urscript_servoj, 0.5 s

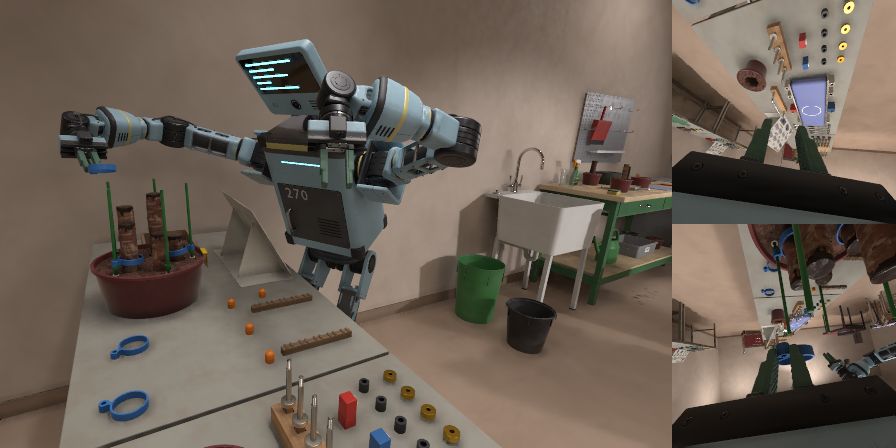R joints 139 54 -122 55 -12 79 -88, 607 -379 1165, 24 84 -49, -97 24 -6, 17. L joints 141 55 -94 104 -109 99 77, 559 372 1206, 52 37 -77, -57 82 0, 34. Torso joints 442. Base. Camera 1142 713 1301, -84 -49 -25, -51 86 4
servoj([2.4208, 0.9484, -2.1328, 0.9658, -0.2114, 1.3796, -1.5321]) # right
rq_move(216) # right
servoj([2.4615, 0.9602, -1.6406, 1.8141, -1.9072, 1.7241, 1.3482]) # left
rq_move(177) # left
set_torso([0.442])
set_base([0.000, 0.000, 0.0000])

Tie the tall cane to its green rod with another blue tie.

servoj([2.4939, 0.9340, -2.1491, 0.9702, -0.3878, 1.6934, -1.6259]) # right
rq_move(255) # right
set_base([0.000, 0.000, -0.0001])
